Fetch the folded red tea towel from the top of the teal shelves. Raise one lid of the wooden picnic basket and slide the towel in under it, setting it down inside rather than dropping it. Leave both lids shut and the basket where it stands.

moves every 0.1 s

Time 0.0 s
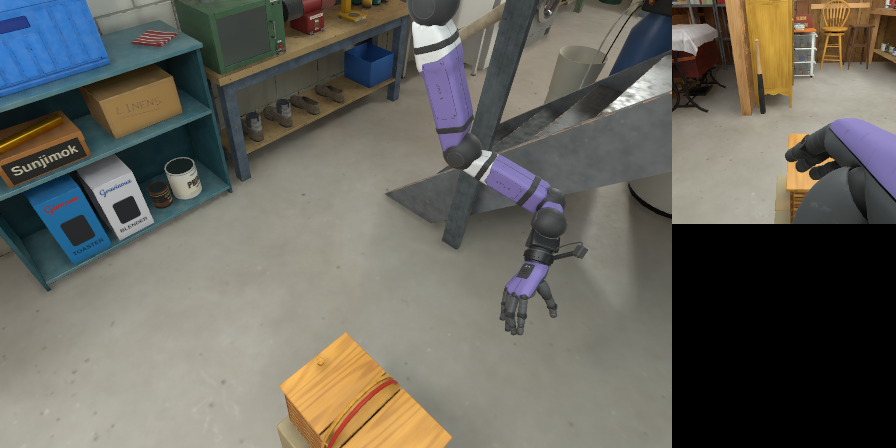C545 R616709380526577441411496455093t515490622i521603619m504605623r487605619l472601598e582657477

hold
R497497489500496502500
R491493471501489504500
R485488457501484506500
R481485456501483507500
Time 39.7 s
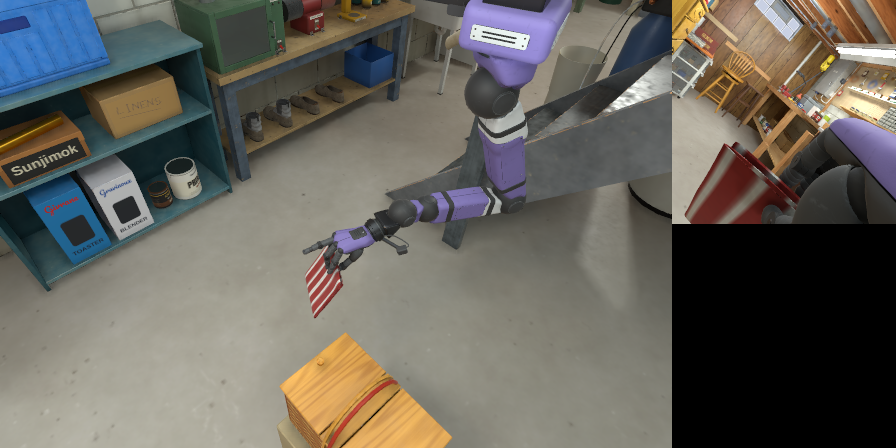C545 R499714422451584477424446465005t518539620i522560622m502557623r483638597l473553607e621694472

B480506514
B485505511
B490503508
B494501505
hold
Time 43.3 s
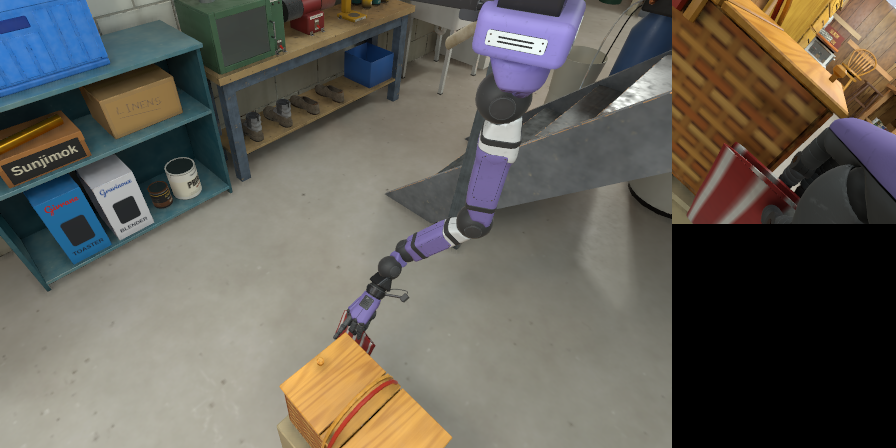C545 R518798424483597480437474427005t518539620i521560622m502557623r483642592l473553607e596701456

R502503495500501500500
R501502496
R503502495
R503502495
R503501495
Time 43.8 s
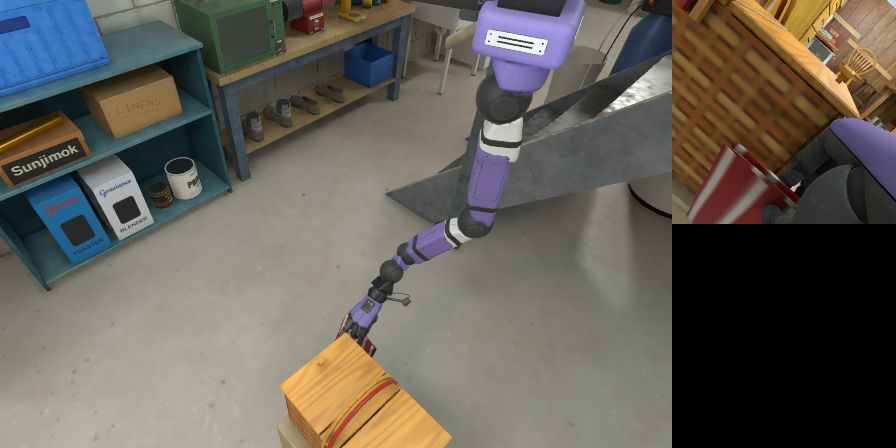C545 R519799422483597480437474427005t518539620i521560622m502557623r483642592l473553607e597701456

R503501496
R503500496
R504500496
R505500495
R505500495
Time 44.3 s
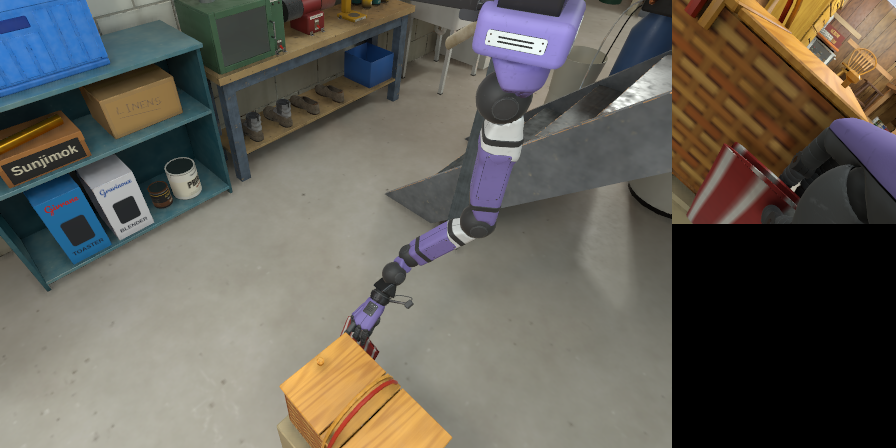C545 R521799419483597480437474427005t518539620i521560622m502557623r483642592l473553607e598701456

R504500496
R503500496
R503500495
R504500495r501501498
R500500499r502504495
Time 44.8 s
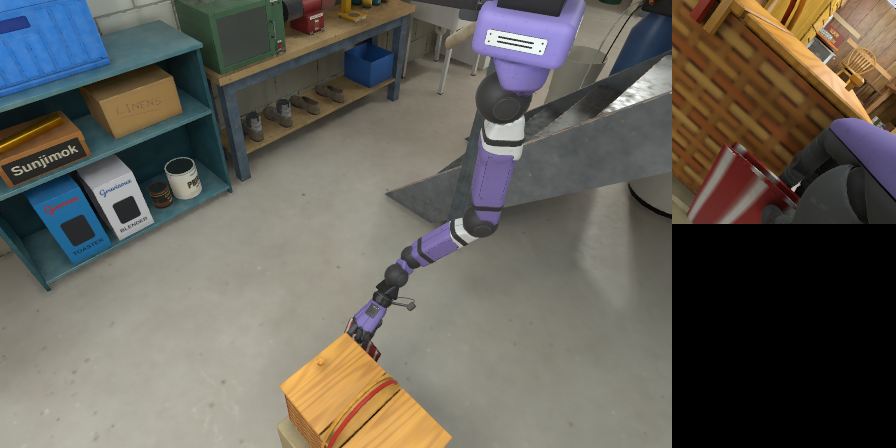C545 R523800418483597480436474428005t518539620i521560622m502557623r479642592l473553607e600701456

Rr506504495
R498499501r508504494
Rr508504494
hold
hold
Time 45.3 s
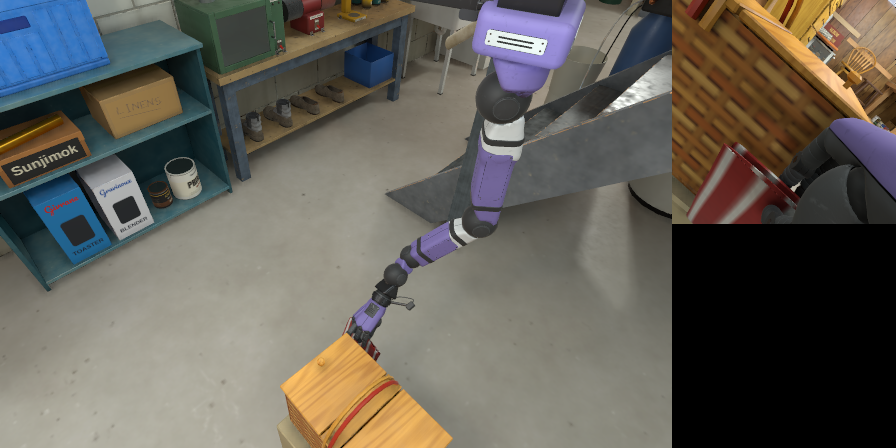C545 R522800418483597480436474428005t518539620i521560622m502557623r485647586l473553607e600701456

hold
R501491499501499501500
R501483498
R502479497
R502480496
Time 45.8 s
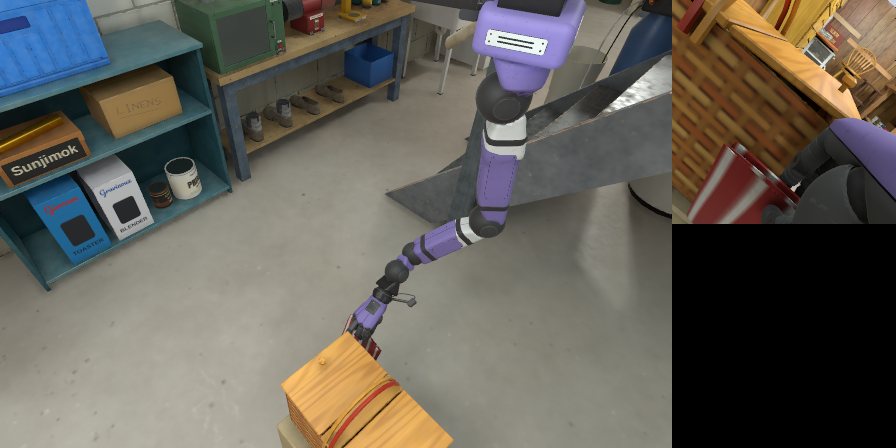C545 R522795418483597481436475427005t518539620i521560622m502557623r486647585l473553607e604700455

R502480495
R504478493
R505473492r492494509
R506465490r490491512
R509458487r490490512
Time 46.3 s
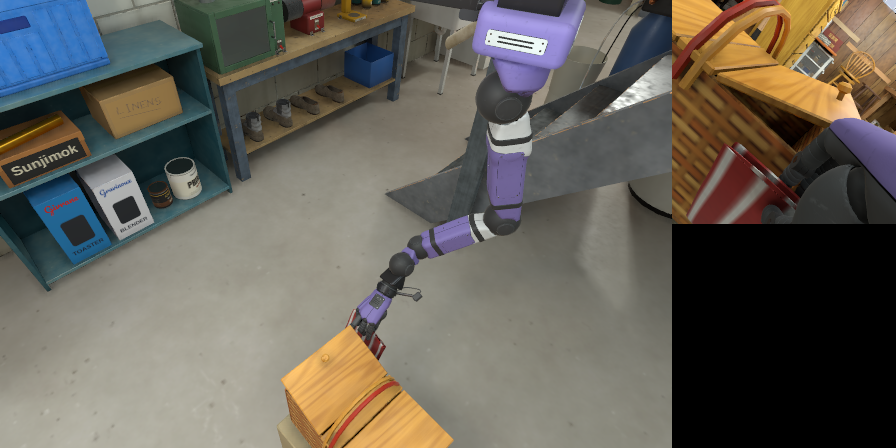C545 R525780414483597481437475427005t518539620i521560622m502557623r480640595l473553607e614698455

R512454485r491495505
R517454482r496501498
R520458480r503504495
R521466479
R519474480
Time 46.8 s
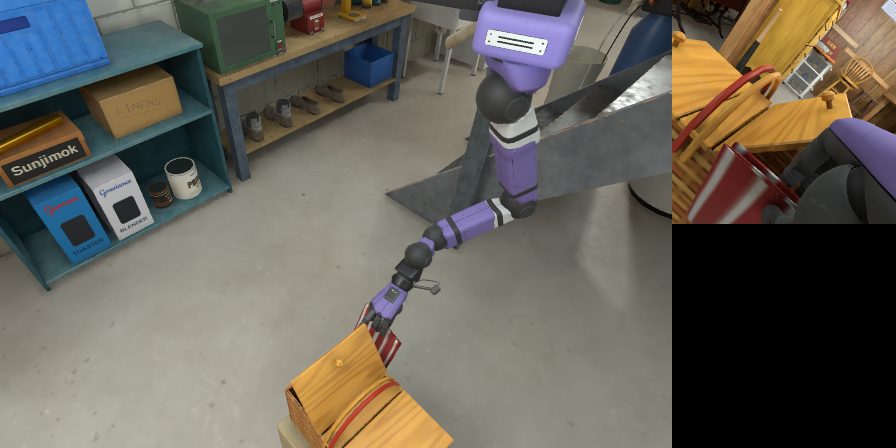C545 R534760405483597481437475427005t518539620i521560622m502557623r478640595l473553607e627693467

R517481481
R516485482501500501500
R514488483
R514489484
R514491484
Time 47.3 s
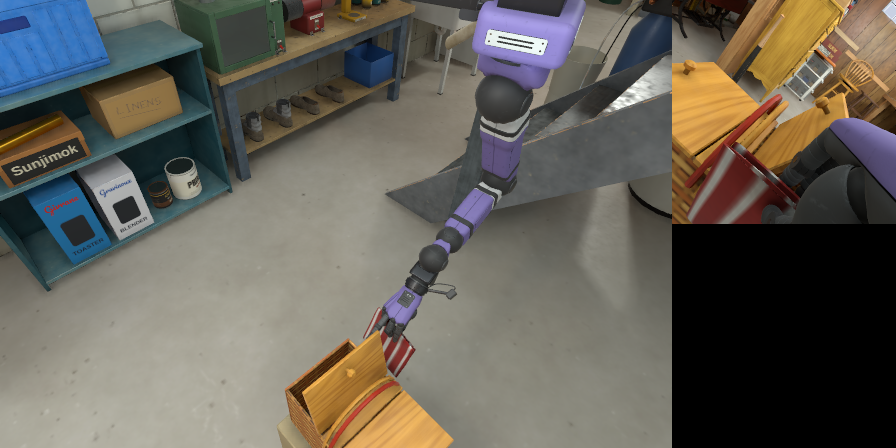C545 R542753397483597481436475427005t518539620i521560622m502557623r479640594l473553607e619691489

R514493485
R509496490
R504498495
hold
hold
R500500500500499501500
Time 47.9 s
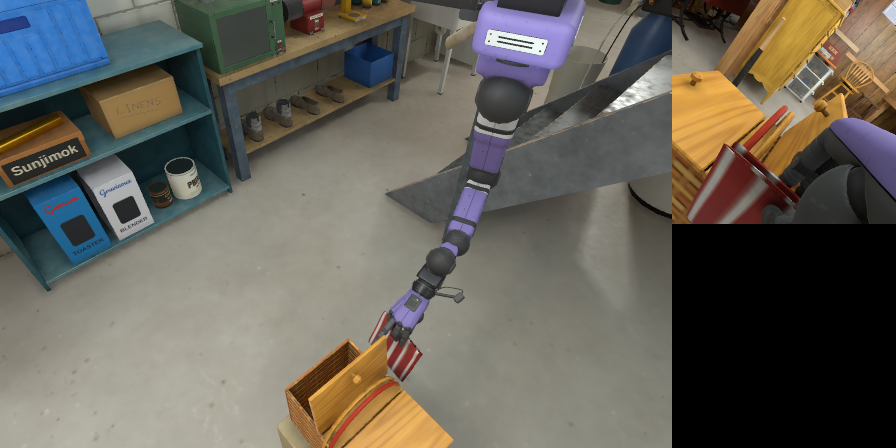C545 R545752393483597481437475427005t518539620i521560622m502557623r479640594l473553607e609692495

hold
hold
R494494507499501499500t498505498i499496499m502497499r508463524l499504501
R487488514499503498500t500517492i499489497m502493497r509448525
R484486518499504498500t502527485i499483494m502489495r507446519
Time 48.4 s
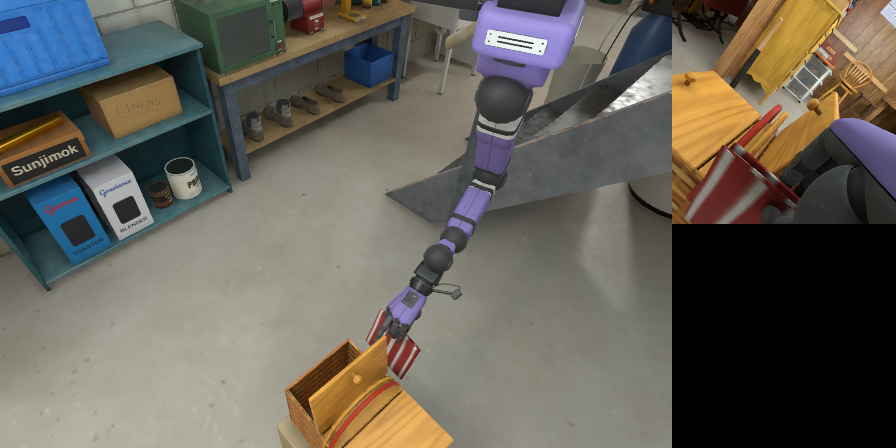C545 R542750396484597481435475428007t518538620i521561622m503558623r485611615l472556607e616691492

R483486515498503498500r502460504
R483486514498503498500m501487494r500470500
R482485514497504498500r500473500
R479484516497506497500i499482494r500481500l500499500
R477484517497508495500
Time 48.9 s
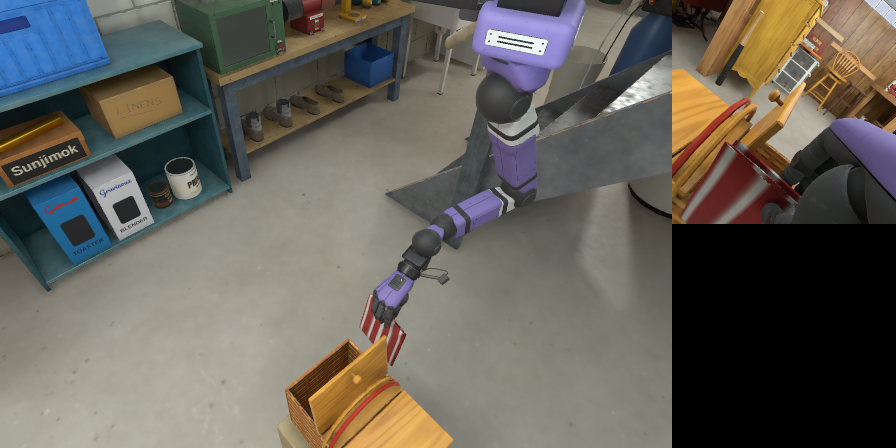C545 R534743403485596478430474434005t519540620i521561622m503558623r487558620l472557608e630691474

R475485515496511494500
R475488511494515493500t500525486r501494498
R478491505494517491500r501496498
R480493500494517491500
R480493497493517491500
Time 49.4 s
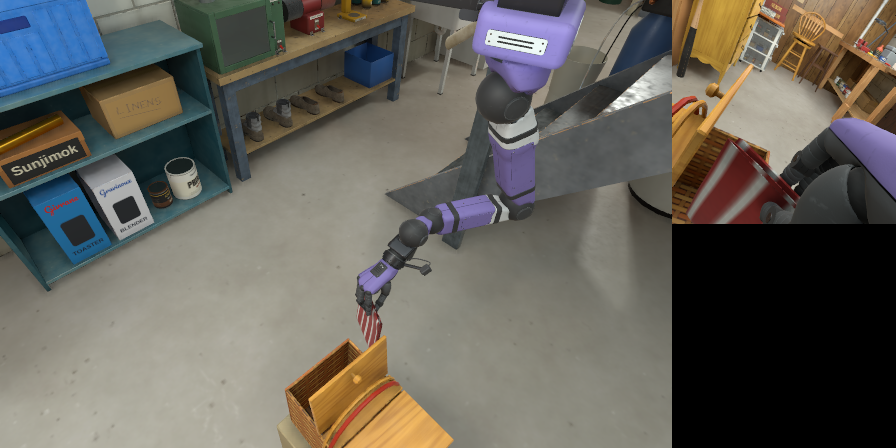C545 R522737408492596472413480455004t520540620i522562623m503557623r488554619l472556607e625694466

R481494497493517492500
R480494497494517492500
R481495497494516492500
R481497495494516491500
R483499492494517491500
